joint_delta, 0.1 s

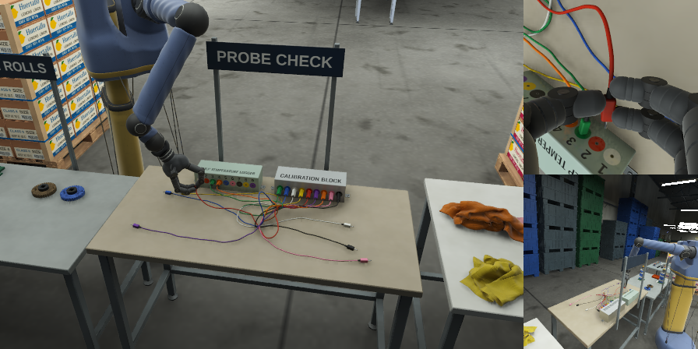R joints -27 100 -99 98 67 -8 -74, 25 -904 75, 51 -18 -84, -80 26 -54, 4, tips 0 -16 159, 15 8 160, -15 12 160. Torso joints 908. Base. Camera -352 -2430 1123, 34 77 -54, 91 -41 0

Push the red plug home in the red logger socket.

R513489500527507429532497t500519487i500483489m500481490 B500500500
